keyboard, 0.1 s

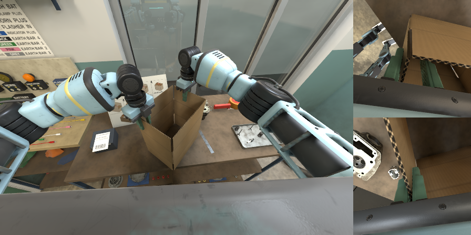R 47 392 496, -3 100 0, -61 -2 -79, 4. L -134 390 320, 3 100 0, 59 -1 81, 30. Base. Head -3 47. Camera 652, 0 74 68, 100 0 0

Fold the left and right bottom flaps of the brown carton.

R> z24 L> x1
